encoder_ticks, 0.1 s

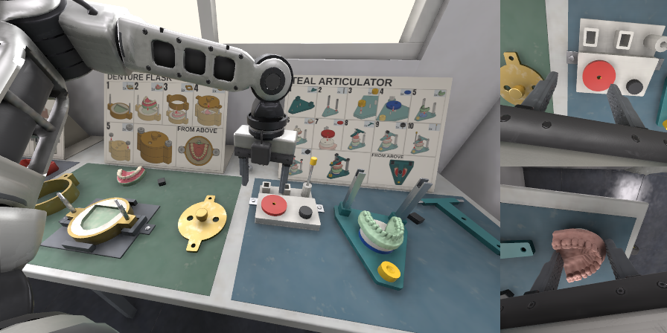R joints 124 71 -123 105 101 -88 86, 406 -368 28, -1 0 -100, -82 -57 0, 60. L joints 128 34 -118 108 119 -78 70, 400 128 82, 0 0 -100, 12 -99 0, 73. Torso joints 237. Base. Camera 121 36 328, 75 33 -57, 40 -91 0
3464,2856,654,3242,3193,1048,3023,60,3510,2431,709,3278,3403,1165,2846,73,237,0,0,2048

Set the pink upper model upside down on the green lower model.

3472,2855,660,3242,3198,1036,3025,50,3506,2447,718,3275,3410,1172,2833,73,237,0,0,2048
